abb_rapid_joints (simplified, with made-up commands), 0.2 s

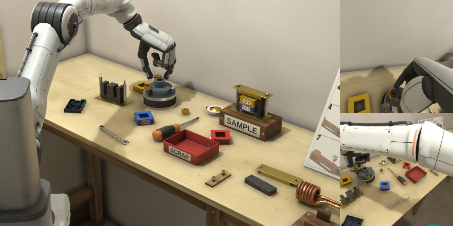R joints 21 42 59 -61 82 60, 712 -376 89, 2 0 -100, -7 -100 -1, 18, tips 21 39 176, 22 95 178, 9 61 99, -14 57 90, -30 56 81. Torso joints 371. Base. Camera -1066 -263 799, 90 -8 -43, -8 -100 1
MoveAbsJ [21.0,42.4,59.3,-60.7,82.2,60.4], v10, fine, tool0;
g_MoveTo 17.5;
Set_thumb [21.3,39.4,176.3];
Set_index [21.6,95.2,177.8];
Set_middle [9.0,61.2,99.2];
Set_ring [-13.8,57.1,90.1];
Set_little [-30.3,55.6,81.3];
Set_torso [370.8];
Set_base [0.0,0.0,0.0];

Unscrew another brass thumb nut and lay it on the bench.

MoveAbsJ [19.9,50.6,45.5,-68.1,100.6,61.9], v300, fine, tool0;
g_MoveTo 17.8;
Set_thumb [21.1,40.0,176.3];
Set_index [21.6,94.1,177.8];
Set_middle [9.0,63.2,104.2];
Set_ring [-13.8,56.8,92.5];
Set_little [-30.3,55.6,84.3];
Set_base [0.1,-0.1,0.0];
